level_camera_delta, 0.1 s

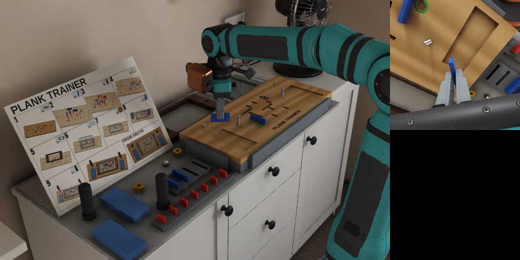R 55 659 1223, 0 100 0, 7 0 -100, 6. Camera 792, -1 50 86, 100 3 0

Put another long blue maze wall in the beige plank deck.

R521493533500479500494
